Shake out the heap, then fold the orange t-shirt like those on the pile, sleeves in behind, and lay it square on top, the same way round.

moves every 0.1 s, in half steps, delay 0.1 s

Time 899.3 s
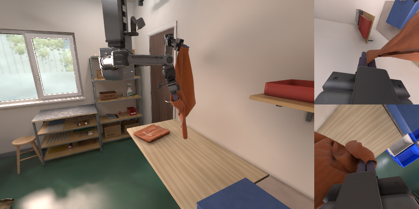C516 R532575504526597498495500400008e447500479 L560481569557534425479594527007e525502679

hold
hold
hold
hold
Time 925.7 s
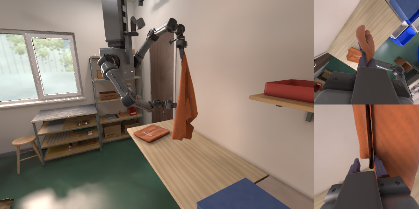C516 R551603581599511499499500400044e446571521 L551499573511598487445495416007e493444639

R500500500500500500460
R500500500500500500460
R500500500500500500460
R500500500500500500460
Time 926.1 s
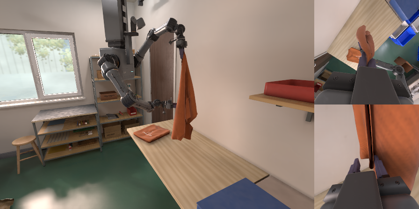C516 R551603581599511499499500400040e446571521 L551499573511598487445495416007e493444639

hold
hold
hold
hold
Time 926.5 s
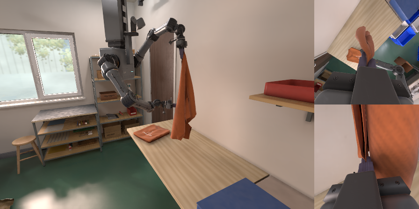C516 R551603581599511499499500400003e446571521 L551499573511598487445495416007e493444639

hold
hold
hold
hold
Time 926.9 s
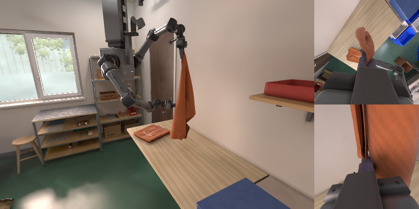C516 R551603581599511499499500400003e446571521 L551499573511598487445495416007e493444639

hold
hold
hold
hold
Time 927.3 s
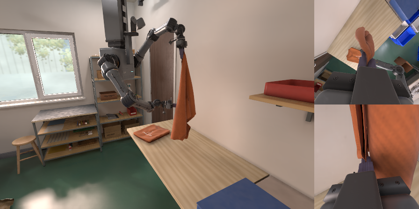C516 R551603581599511499499500400003e446571521 L551499573511598487445495416007e493444639

hold
hold
hold
hold
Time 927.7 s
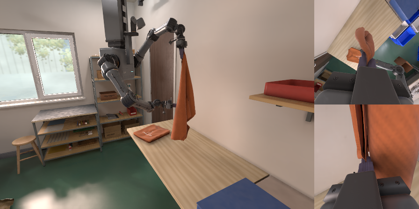C516 R551603581599511499499500400003e446571521 L551499573511598487445495416007e493444639

hold
hold
hold
hold
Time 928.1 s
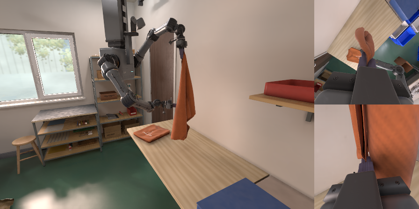C516 R551603581599511499499500400003e446571521 L551499573511598487445495416007e493444639

hold
hold
hold
hold
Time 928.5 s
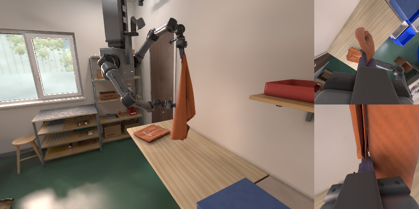C516 R551603581599511499499500400003e446571521 L551499573511598487445495416007e493444639

hold
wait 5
R492488495496498500500 L510500505496500498500
R484474489490496504500 L521500511493500497500
R476456480483492506500 L535500519490500495500
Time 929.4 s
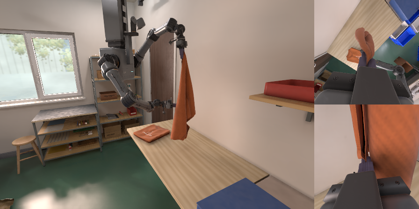C516 R551602581599511499499499400003e446571520 L552500573512598486445495417007e493444641

R473442475476488507500e497458427 L548500525486500492500
R471438471475488508500e498450424 L550500528483500492500
R470438469475488508500e491448428 L547500527486498492500
R471438468475488508500e487446433 L542502526486498492500
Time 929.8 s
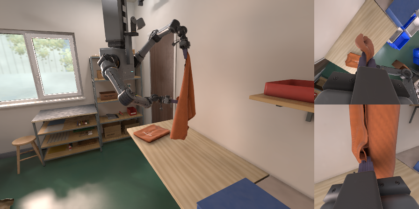C516 R545590576598517504507483402003e445563506 L561500578517596477445490417007e499445652

R476438468474488507500e486444436 L539502525485500491500
R478438469474488507500e485440437 L535500526483500492500
R480440468475488508500 L529502524484500493500
R486440469476488507500 L524504520486500492500
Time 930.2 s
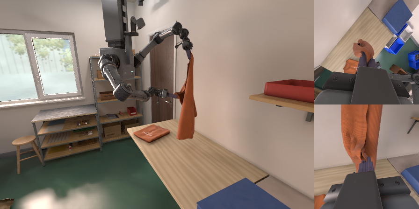C516 R539577569597524509517465408003e442550491 L569500584523591466444484419007e504448665

R491438470476488507500 L519504519486500492500
R493438469476488507500 L510504517484500493500
R492440467476488507500 L506502517483498496500
R493442466476488507500e477430462 L504504518483496499500
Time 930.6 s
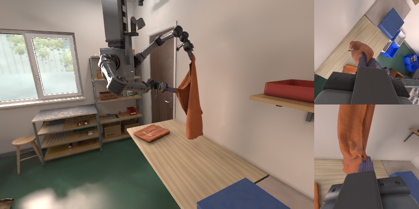C516 R536563562594531512527450418003e437536480 L573501588528586456443478421007e507452677

R495442465476488507500e487426471 L502506518483496499500
R496442463476488507500 L501508521485498498500
R498444459476490507500 L499506522485498498500
R499444456476490507500 L499506522483496499500e496522554
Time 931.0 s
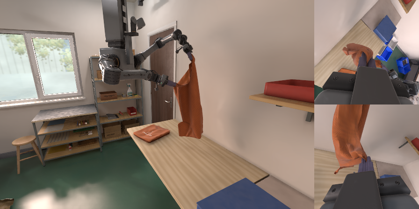C516 R535550554592537514536438430003e433522473 L574503592530579447445469422007e508457690

R501444455476488507500 L497508523482496497500
R502442454476490507500 L497508525483498496500
R505442455476490507500 L495510526485498498500
R508442453476490507500 L494508525485498498500
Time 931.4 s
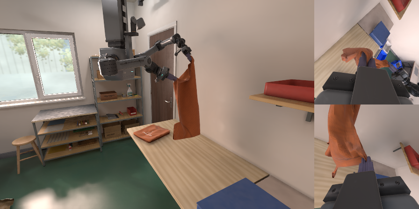C516 R535537544588544514544429445003e430510471 L573505597533571438446461425007e507463702

R509442450478490506500 L492510526485496498500
R512442450478488506500 L492512529485496498500
R515442451476488507500 L490512530485498498500
R518440449477490505500e502460503 L490510530482498497500
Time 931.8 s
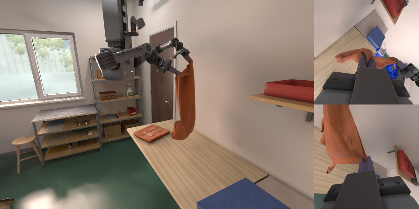C516 R537524533585551513552424462003e428502470 L572507603536563432447454429007e504471713

R519444451477490505500 L489512528485498498500
R515456460482492504500 L489510523487498498500
R512468474488494503500 L493506516492498498500
R506484487 L496504509
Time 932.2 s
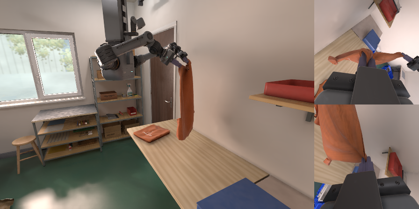C516 R541512523582557511557421479003e429494471 L569509609539555426447447434007e500479723

L499500503498500501500
R502500499
hold
R500500500
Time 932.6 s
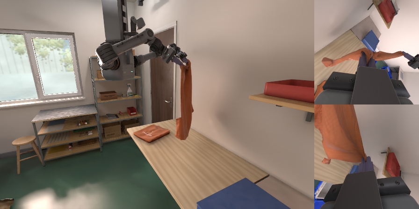C516 R542510521581557510558421481003e430493471 L569510610539553425448446435007e499480725

hold
L500500500
hold
hold
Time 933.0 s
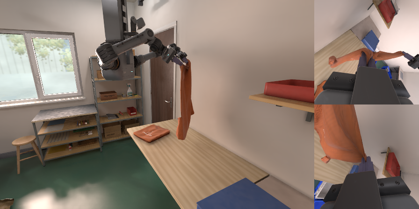C516 R542510521581557510558421481003e430493471 L569510610539553425448446435007e499480725

hold
hold
hold
hold
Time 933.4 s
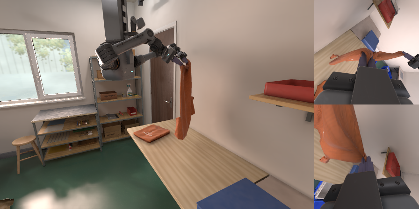C516 R542510521581557510558421481003e430493471 L569510610539553425448446435007e499480725

hold
hold
hold
hold
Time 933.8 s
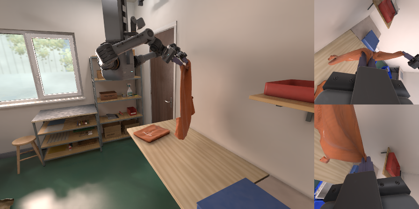C516 R542510521581557510558421481003e430493471 L569510610539553425448446435007e499480725

hold
hold
hold
hold
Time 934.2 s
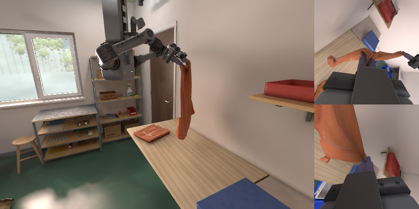C516 R542510521581557510558421481003e430493471 L569510610539553425448446435007e499480725

hold
hold
hold
hold
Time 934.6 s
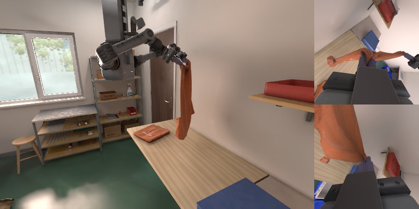C516 R542510521581557510558421481003e430493471 L569510610539553425448446435007e499480725

hold
hold
hold
hold
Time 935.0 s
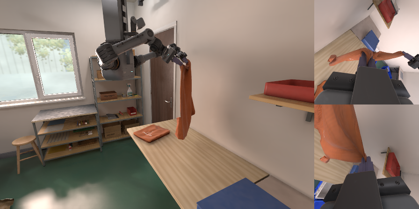C516 R542510521581557510558421481003e430493471 L569510610539553425448446435007e499480725

hold
hold
hold
hold
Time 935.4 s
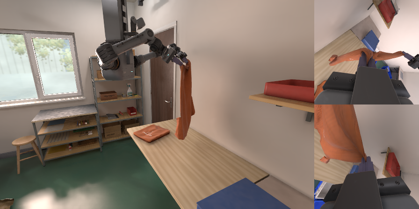C516 R542510521581557510558421481003e430493471 L569510610539553425448446435007e499480725

hold
hold
hold
hold
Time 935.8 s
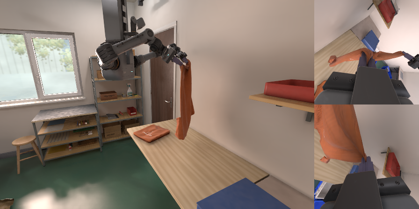C516 R542510521581557510558421481003e430493471 L569510610539553425448446435007e499480725

hold
hold
hold
hold
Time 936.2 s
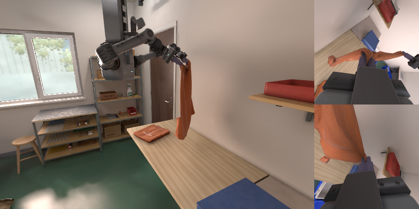C516 R542510521581557510558421481003e430493471 L569510610539553425448446435007e499480725

hold
hold
hold
hold
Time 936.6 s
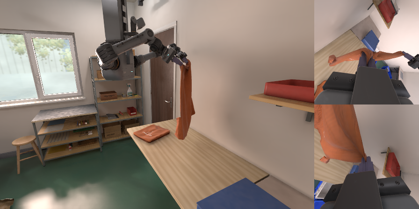C516 R542510521581557510558421481003e430493471 L569510610539553425448446435007e499480725

hold
hold
hold
hold
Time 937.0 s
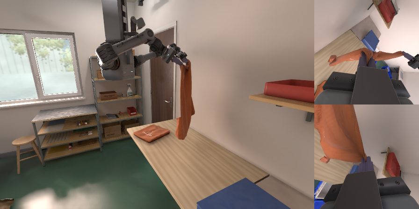C516 R542510521581557510558421481003e430493471 L569510610539553425448446435007e499480725

hold
hold
hold
hold
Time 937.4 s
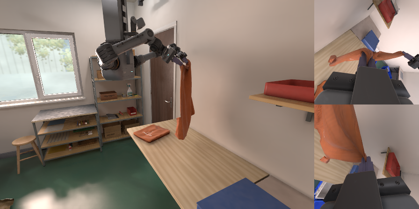C516 R542510521581557510558421481003e430493471 L569510610539553425448446435007e499480725

hold
hold
hold
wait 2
R498500492 L502500508
